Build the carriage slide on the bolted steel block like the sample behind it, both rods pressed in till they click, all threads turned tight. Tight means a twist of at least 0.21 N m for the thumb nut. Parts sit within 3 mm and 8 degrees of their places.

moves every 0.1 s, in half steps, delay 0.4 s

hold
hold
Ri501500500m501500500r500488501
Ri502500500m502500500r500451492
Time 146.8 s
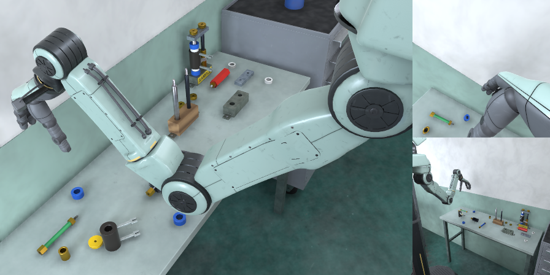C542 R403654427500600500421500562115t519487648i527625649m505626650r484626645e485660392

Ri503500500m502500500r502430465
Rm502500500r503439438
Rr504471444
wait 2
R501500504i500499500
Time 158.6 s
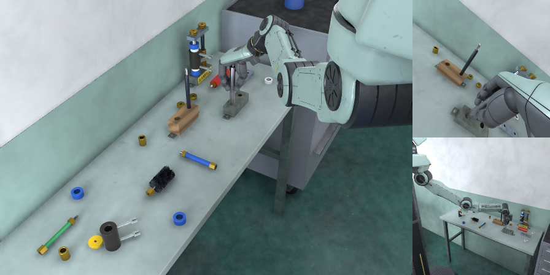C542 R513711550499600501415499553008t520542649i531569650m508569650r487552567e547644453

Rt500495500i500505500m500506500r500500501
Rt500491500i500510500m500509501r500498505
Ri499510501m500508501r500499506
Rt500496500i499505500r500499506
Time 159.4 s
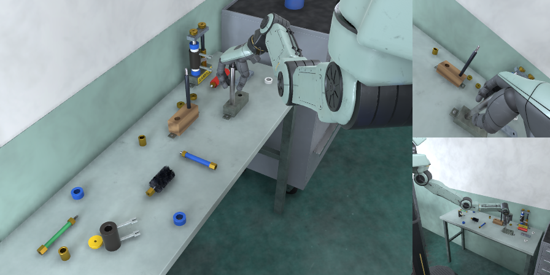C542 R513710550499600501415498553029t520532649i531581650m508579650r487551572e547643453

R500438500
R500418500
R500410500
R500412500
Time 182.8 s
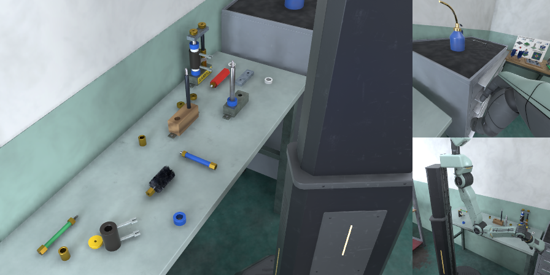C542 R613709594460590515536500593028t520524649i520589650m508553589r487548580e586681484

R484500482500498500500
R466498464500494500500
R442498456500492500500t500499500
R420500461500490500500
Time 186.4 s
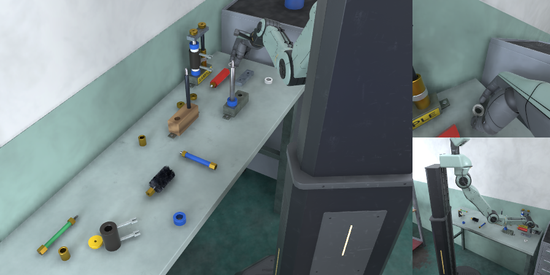C542 R517734624458591499498500600022t520528649i520585650m508553589r487548580e558669511

R500502500t500505499i500495499m500500496r500500496
Rm500500496
Rt501506499i501495499m500500496r500500497
Ri501494499m500500496r500501497
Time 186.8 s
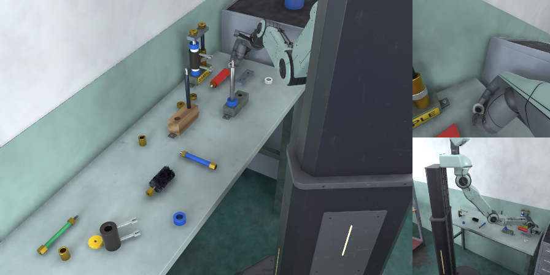C542 R517734625458591499498500600013t520534648i521578649m508553586r487548576e558669511

Rt500507499i501493499m500500496r500501497
Rt500508498i501492498m500500497r500501497
R497498499t500509498i501491498m500501497r500501497
R499480498t500511498i501489498
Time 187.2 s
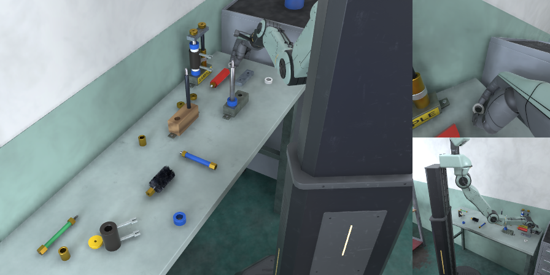C542 R518734625458591500498500600013t520534648i521578649m508553581r487548573e558669511

R500456494r500502499
R499436477500494500500i502489497r499502499
R496428457498488501500t501512497i502488496
R496426441498486501500
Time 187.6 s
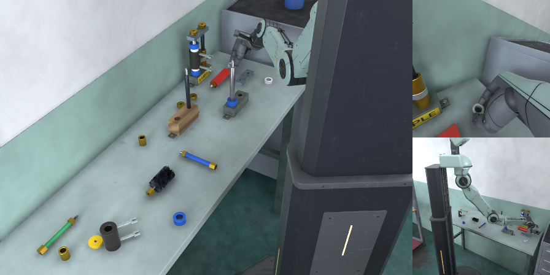C542 R517734624458591499498500600013t520534648i521578649m508553577r487550569e558669511

R495428433498486501500
R495430429498484501500
R495432427498484501500
R495432427498484501500
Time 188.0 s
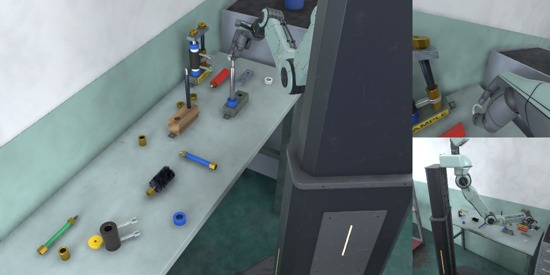C542 R517720618458591497493500600012t520534648i521577649m508554576r486552567e559673505

R494434425498484501500
R493436423498484501500
R492436421498482501500
R494438421498482501500
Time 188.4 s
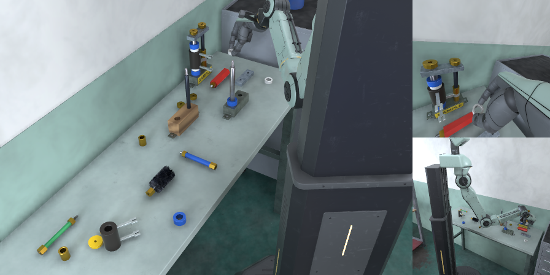C542 R516705602459591493483500599012t520534648i521577649m508554576r486552567e560678496

R494440421496484501500
R494442419496484501500
R493446417497484499500
R493454417497484499500
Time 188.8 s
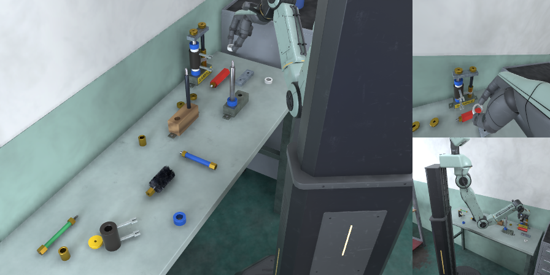C542 R515690585460591489472499596012t520534648i521577649m508554576r486552567e561681489

R494464421498484501500t502513497i501490498
R495488433498486501500
R496510448498488501500
R497524467
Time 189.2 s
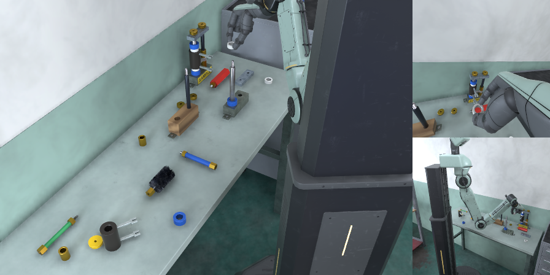C542 R514679569461591485463499593012t519534648i521577649m508554576r486552567e561683484

R499528486
R499520496498498501500
hold
hold
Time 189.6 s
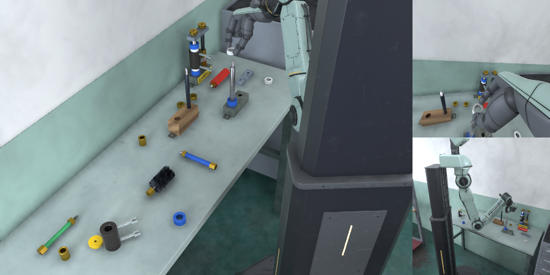C542 R513677553463591481454499589012t520535648i520578650m508554576r486552567e562685477

hold
hold
R504518499
R506538498
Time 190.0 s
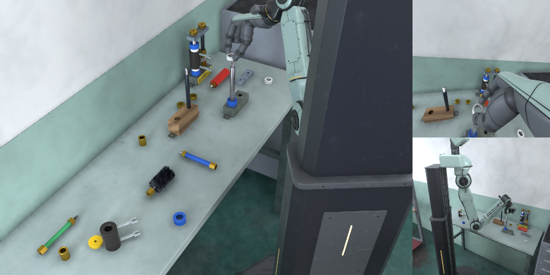C542 R513680552462591480453500588012t520535648i520578650m508554576r486552567e563686474

R504540499
R500532500
R500530500
R500536500
R500552500
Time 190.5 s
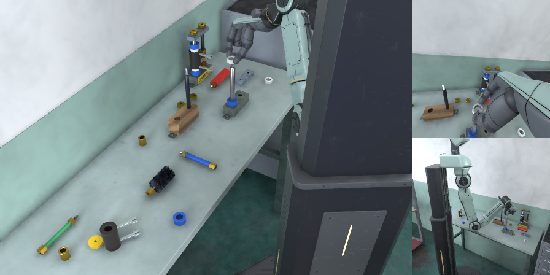C542 R514684551463591480453500588012t520535648i520578650m508554576r486552567e563687471

R498568501
R498578501
R498582501
R500578500
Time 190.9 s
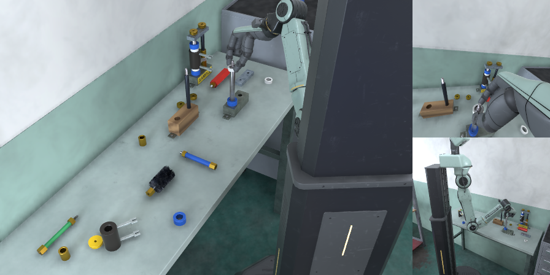C542 R514691551462590480453500588012t521534648i520578650m508554576r486552567e564687466

R500570500
R498556501
R498538501
R499518498
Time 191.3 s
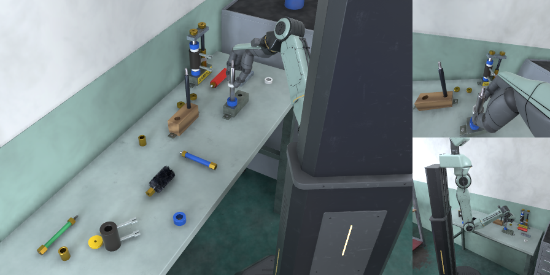C542 R514705551463590480453500588012t520534648i521577650m508554576r486552567e565688459

hold
R498502501
hold
Rt501509498i501491498
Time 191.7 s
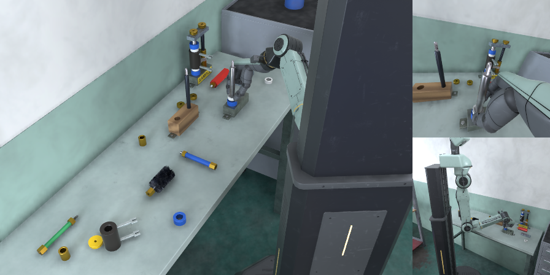C542 R514720551462590480453500588012t520534648i521577650m508554576r486552567e566688455

Rt500503499i500497499
Rt500499500i500501500
hold
Ri500501500
Rt500499500i500501500
Rt500498500i499503500
Rt500493500i499507500m500499504r500498503
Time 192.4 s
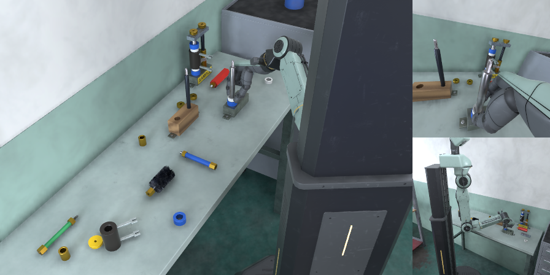C542 R514721551462591480453500588014t520533649i520578650m508554576r486552567e566688455

Rt500493500m500498508r501497507
Rt500496500m500498509r501497508
Ri500502500m500500507r501498507
Rm500500503r500500505
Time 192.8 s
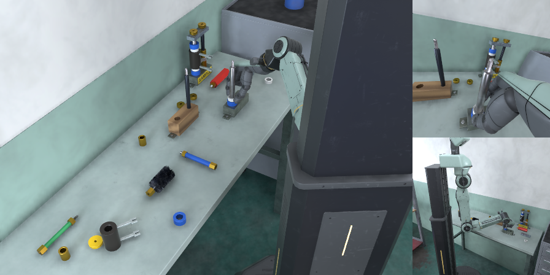C542 R514721551462591480453500588017t520531649i520580650m508554576r486552567e566688455

R502496499m500500503r500500504
R508478503m499500503
R516460509
R525444514m500501502
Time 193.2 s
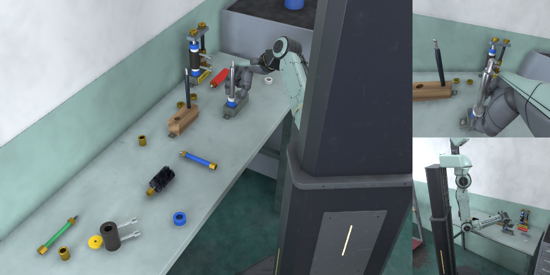C542 R514721551462591480453500588024t520525649i519586650m508552585r487548576e566688455

R527436515
R522444513
R516460509
R509480505
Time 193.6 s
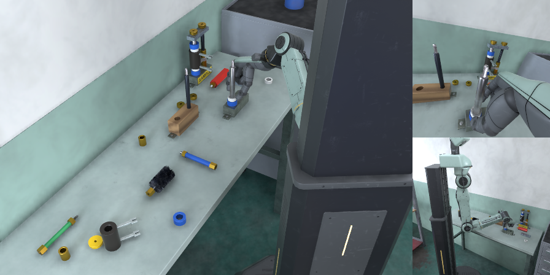C542 R515716552462591480453500588025t520526649i520587650m508552588r487548579e566688456

hold
hold
hold
Rt499496501i500505501m499500505
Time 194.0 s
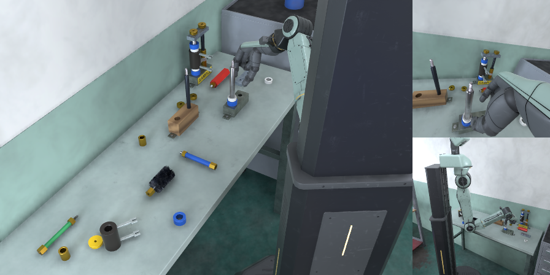C542 R520705555462591481453500588025t520526649i520587650m508552589r487548579e565688462

Rt499484502i500518502m498505525
Rt500471501i504528501m498531550
Rt500468498i508528499m499560553
Rt501476496i507519497m502561533
Rt500488497i507511497m502545510
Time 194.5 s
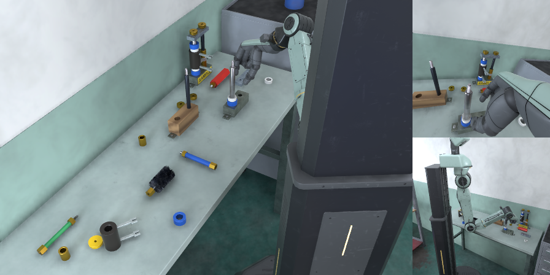C542 R521704555462591480453500588025t520525649i520587650m508552589r487548579e565688463

Ri504505499m502522501
hold
Rm500503500
R500498500t500504501i500497501
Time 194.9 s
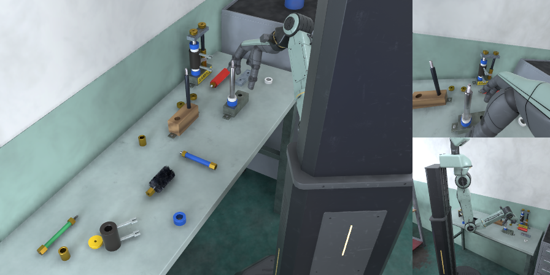C542 R521704555462591480453500588102t519492649i527621650m507604649r487548579e565688463

R498482501500500496500t500510502i500493501m500496500
R494456502503500492500t500512502i500490501m500492500
R487432501506500489500t500513501i500489500m500490500
R481414495507500484500t500511500i500490500m500489500
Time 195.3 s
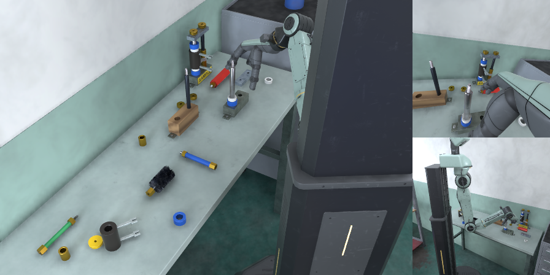C542 R521704555462591480453500588115t519487647i531626649m508626650r487548579e565688463

R466414485508498482500t500508500i500490500m500489500
R452430476508498482500t500508500i500490500m500489500
R433454473509498484500t500509500i500490500m500489500
R419474474509498486500t500509500i500490500m500489500
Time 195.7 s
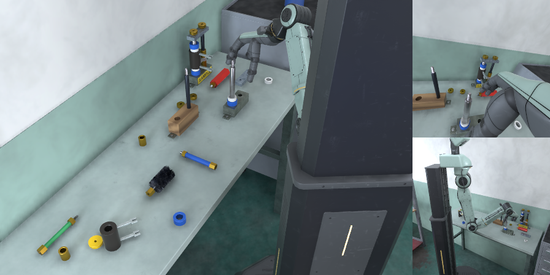C542 R520695555467593483453500589098t519499649i530615650m508618650r487548579e565687467

R409486476509498486500t500508500i500489500m500489500
R405496477509500486500t500508500i500489500m500489500
R406502479509500486500t500508500i500489500m500489500
R410506480508498488500t500509500i500489500m500489500
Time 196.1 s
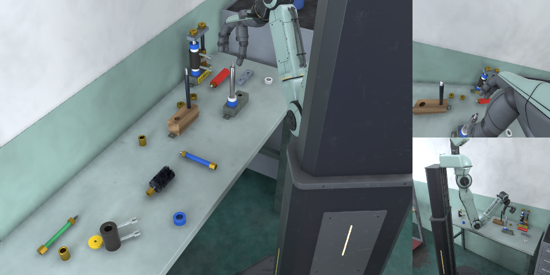C542 R510680551480597489453500588074t519510649i530602650m508605650r487548579e559686475

R421506480509498490500t500510500i500494500m500494500
R441508482507498491500t500505500i500496500m500494500
R463508487504500494500t500504500
R483504494t500502499i500498499m500498499
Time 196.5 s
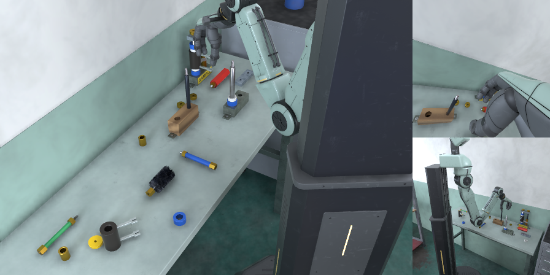C542 R490679546492600496453500588050t519520649i530588650m508591650r487548579e548684476

Rt500503500i501500500m500499500
Rt500502500m500499500
hold
hold
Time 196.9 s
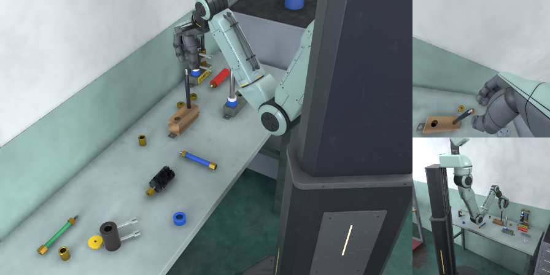C542 R477681543500600501452499588034t519528649i530581650m508582650r487548579e541683475

Ri500499500
hold
hold
R499520496
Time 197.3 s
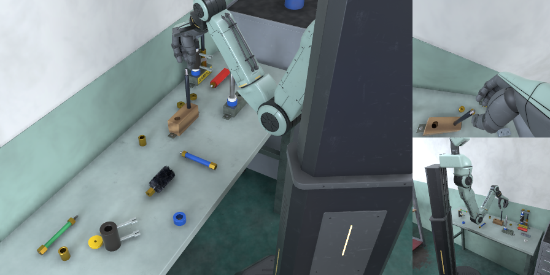C542 R476681543499600501452499588031t519531649i531581650m508581650r487548579e541683475

R496542495500498500500
R499558496
R499568498
R500574500
R500572500
R502568499
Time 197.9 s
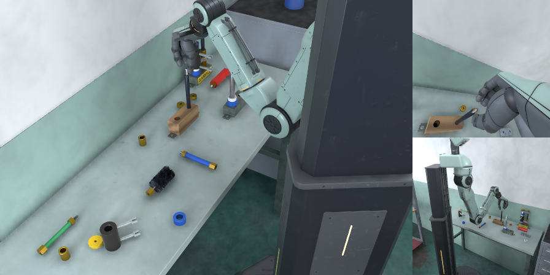C542 R476685542499600501452499588030t519531649i531580650m508581650r487548579e543684473

R502560499t500503500i500497500m500498500
R500546500t500507500i500494500m500495500
R500532500i500494500m500495500
R500516500t500506500i499493500m500495500
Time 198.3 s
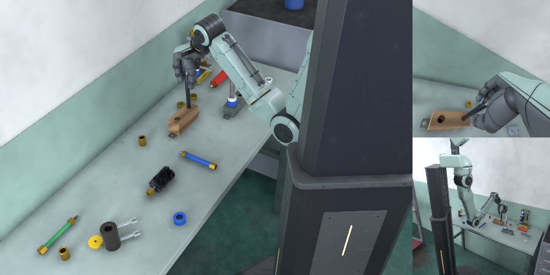C542 R476701542500600501451499587030t519531649i531580650m508581650r487548579e550686467

Rt500506500i499493500m500495500
Rt500506500i500493500m500495500
Rt500506500i500493500m500494500
Rt500506500i500493500m500494500
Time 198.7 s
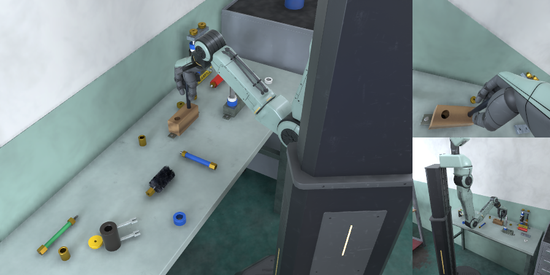C542 R476711542499600501451499587023t519535649i531576650m508577650r487548579e553687463

Rt500501499i500497499m500494499
Rt500506497i499496498m500498498
Rt501514495i499495497m500496497r500501497
Rt502521493i498493497m499494496r500500496
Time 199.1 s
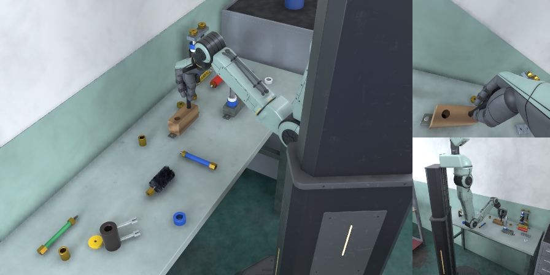C542 R476712542499600501451499587007t520543649i531568651m508571650r487548579e554687463

Ri498492497m499492496
Rr500500497
Rr500500497
Rr500500497
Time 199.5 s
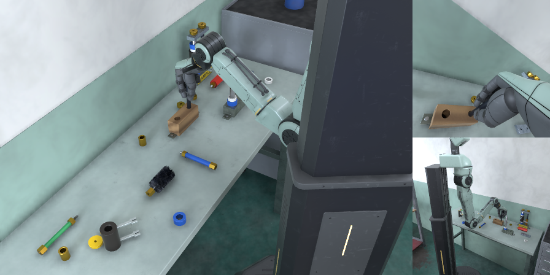C542 R476712542499600501451499587005t519543649i531565650m508568650r487548579e554687463

R500498500502500499500r500501497
R501496502r500501497
hold
Ri498491497r500501497
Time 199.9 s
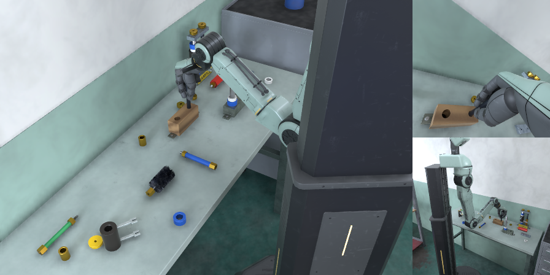C542 R476712542499600501451499587002t520546648i531565650m508568649r487549574e554687463

hold
hold
R501474502m500493497r499501498
R501450502
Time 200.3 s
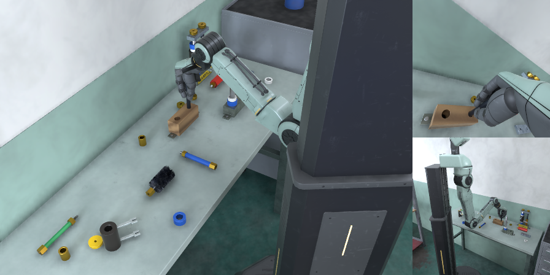C542 R476712542500600501451499587002t520546648i531565650m508568649r487550571e554687463

R501438504
R502438510
R508444531
R514452552
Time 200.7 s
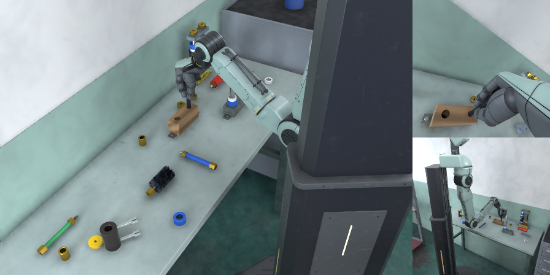C542 R476710542500600501451499587002t520545648i531564650m508568649r487551568e553687464

R523454568
R535454577500502500500
R548458578
R558466571
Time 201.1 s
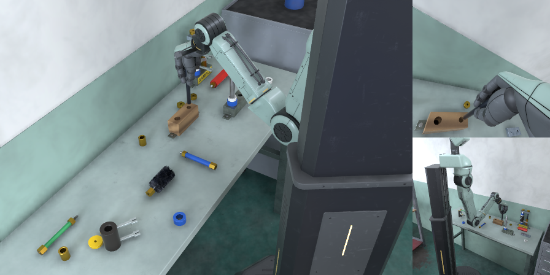C542 R476697545499600502451498587002t520545649i531564650m508568649r486551567e548685469

R572474562
R582484549
R589500529
R593516506502502499500
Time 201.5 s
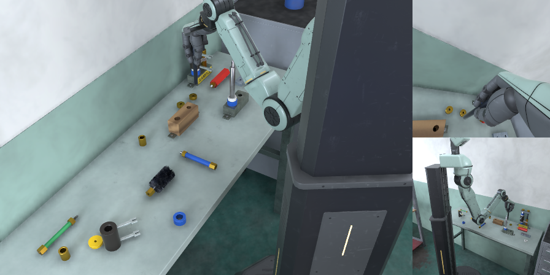C542 R484688561499600501452499588002t520545649i531564650m508568649r486551567e544682481

R587532481
R576542463
R554544457
R535542458
